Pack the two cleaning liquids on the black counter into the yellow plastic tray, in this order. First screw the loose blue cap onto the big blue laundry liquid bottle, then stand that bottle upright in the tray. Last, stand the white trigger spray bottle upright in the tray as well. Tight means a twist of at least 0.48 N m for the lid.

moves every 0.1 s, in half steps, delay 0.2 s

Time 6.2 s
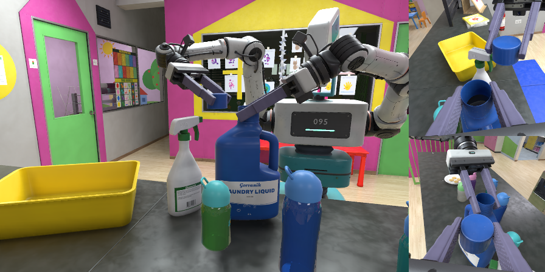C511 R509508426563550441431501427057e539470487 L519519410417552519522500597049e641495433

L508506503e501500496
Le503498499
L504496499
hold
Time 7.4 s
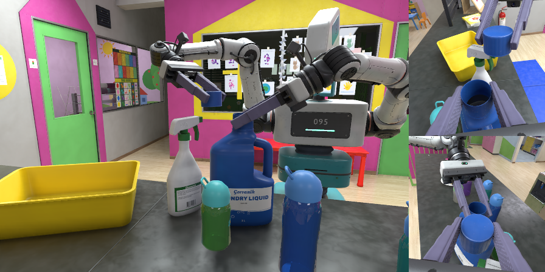C511 R508507424563549439431500428057e538471487 L519522410417552519523500597049e641496432

hold
hold
hold
hold
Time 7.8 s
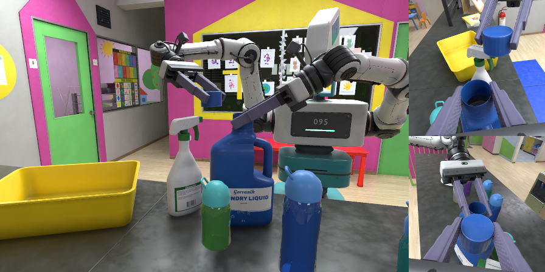C511 R508507424563549440431500428057e538471487 L519522410417552519523500597049e641496432

hold
hold
hold
L501498503500500500531
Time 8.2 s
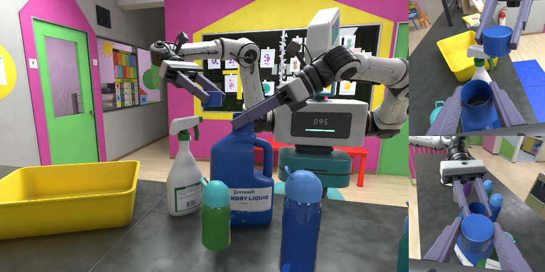C511 R508507424563549440431500428057e538471487 L519522410417552519523500597049e641496432

hold
hold
hold
hold
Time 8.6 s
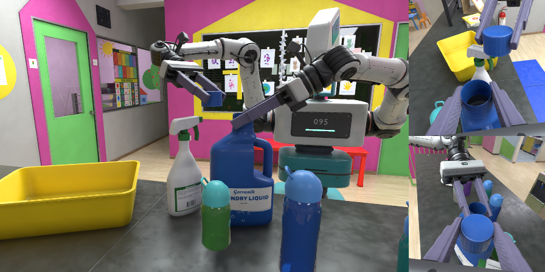C511 R508507424563549439431500428057e538471487 L519522410417552519523500597049e641496433

hold
L504506499
L521494494
L544482489500500500497
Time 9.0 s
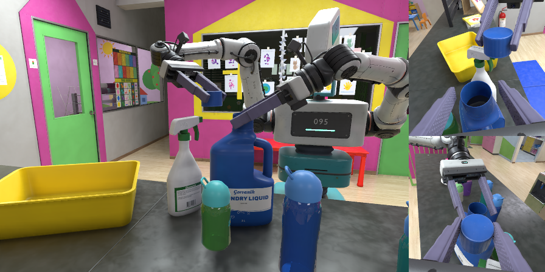C511 R508507424563549439431500428057e538471487 L519521410417552519523500597080e641496432

R502498501 L568478487
L582488488500498500500
L587518492501496498500
L584550495501494498483e596488490
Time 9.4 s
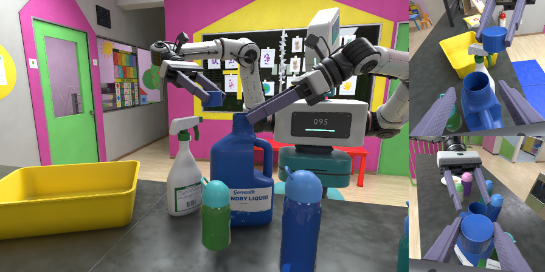C511 R508507424563549440431500428057e538471487 L532518407416551518521500598077e655491430

L573568497501494498500e585498493
L561572502501494498495e568508491
L546562503501496498500e551512494
L531544502501498498500
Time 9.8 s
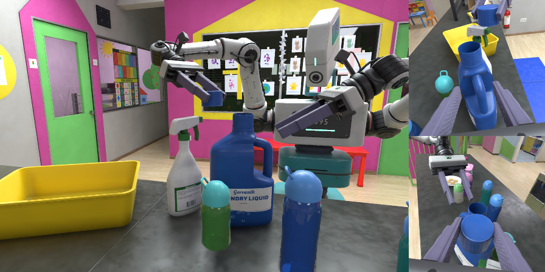C511 R508507424563549440431500428057e538471487 L549531407415552514516500599055e674490428

L515524501
L504506501
L499500502500500500500
hold
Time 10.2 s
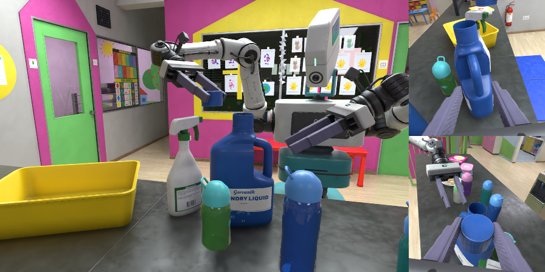C511 R508507424563549439431500428057e538471487 L553537407416552513515500599055e679492427

hold
R522500480496500494500
R544498458491500490500 L500500500
R554498446487500487500
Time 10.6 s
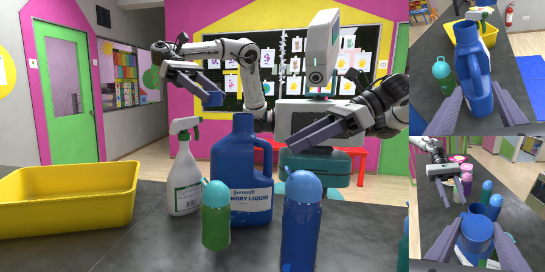C511 R510507423564547439431500428057e539471487 L553537407415552513515500599055e679492427

R557496445486500485500
R548498453487500487500
R538500462491500490500
R524508479
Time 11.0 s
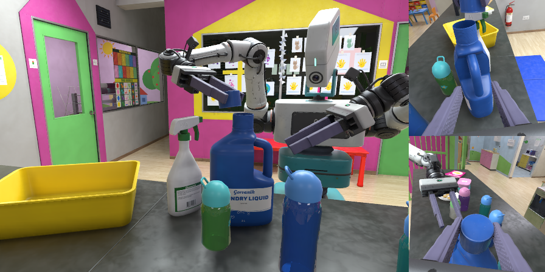C511 R522507411568535435431500428057e544471484 L553537407415552513515500599055e679492427

R510514491
R503514497
R503510497
R506506496
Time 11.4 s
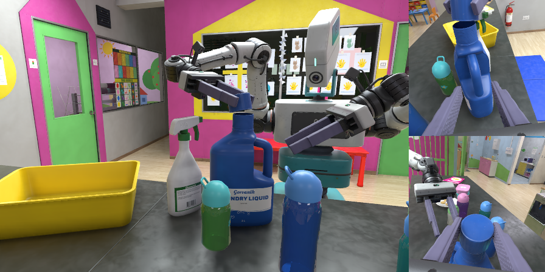C511 R525509408568532434431500428057e546472482 L553537407415552513515500599055e679492427

R506502494
R506500494
R506500494
hold
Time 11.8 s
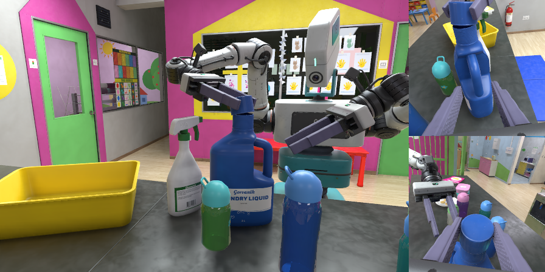C511 R526510407568532434431500428057e547472482 L553537407415552513515500599055e679492427

R503500497498500499500
hold
hold
R503500499
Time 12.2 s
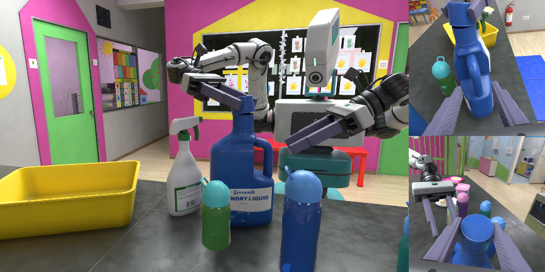C511 R527510407568532434431500428057e547472482 L553537407415552513515500599055e679492427

R503502499502500501500
R503506497505500504500
R506510496509500510500
R506512496512500515500
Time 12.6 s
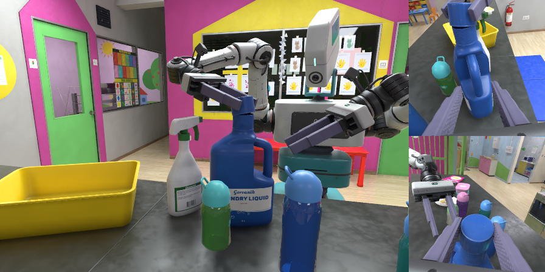C511 R527510407568534435430500428057e548472481 L553537407415552513515500599055e679492427

R506512496516500516500
R504516495516498516500
R503516497511498510500
R501514498506500506500
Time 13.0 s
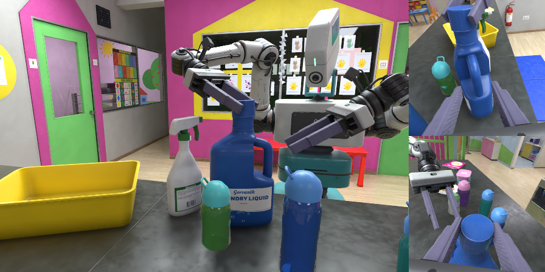C511 R527513406563549439431500428057e552473479 L553537407415552513515500599055e679492427

R500514500
R500512500
R500512500
R497512501
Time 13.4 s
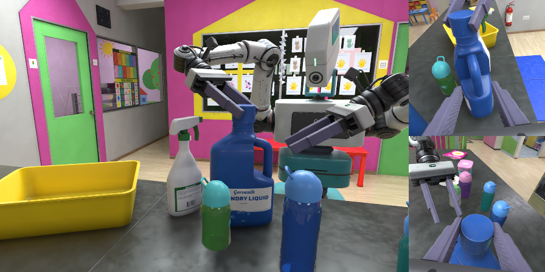C511 R527516406562552441431500428057e553474478 L553537407415552513515500599055e679492427

R497510501
R499510502
R500512500
R500510500
